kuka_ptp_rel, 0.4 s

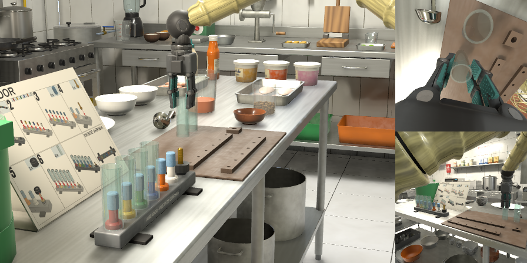R joints 146 55 11 88 -57 -66 -62, 717 -630 996, -1 1 -100, -92 39 1, 37. Torso joints 623. Base. Camera 803 1325 1388, -6 -97 -24, -100 7 -1

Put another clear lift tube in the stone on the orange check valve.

PTP_REL {A1 1.10, A2 -0.26, A3 -0.16, A4 -0.13, A5 0.41, A6 -1.00, A7 -0.19}
GRIP(27.5)
